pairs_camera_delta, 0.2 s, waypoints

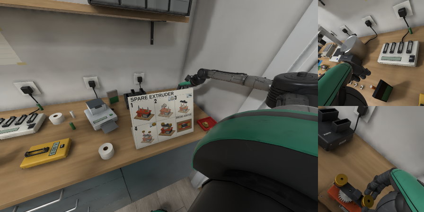R 150 -63 734, -14 83 54, -52 -53 67, 20, tips 16 29 124, 24 64 126, 7 63 125, -10 41 58, -21 41 53. L -555 59 271, -6 80 60, 92 28 -27, 96, tips 15 12 123, 21 -106 124, 4 -106 125, -13 -107 122, -28 -104 102. Base. Head -42 33. Camera 477, 7 -80 -60

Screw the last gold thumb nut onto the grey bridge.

R: position x=+1 y=+2 z=+0 rotation rx=-0.6 ry=+7.2 rz=+5.4 grip=-15 thumb thumb_x=+1 thumb_y=+5 thumb_z=-1 index index_x=-1 index_y=-3 index_z=-1 middle middle_x=+0 middle_y=-3 middle_z=-1 ring ring_x=+0 ring_y=+0 ring_z=+0 little little_x=+1 little_y=-1 little_z=+1 | L: position x=+0 y=+0 z=+0 | base forward=+0 left=+0 turn_left=+0.0 | head pan=+0.1 tilt=+0.0
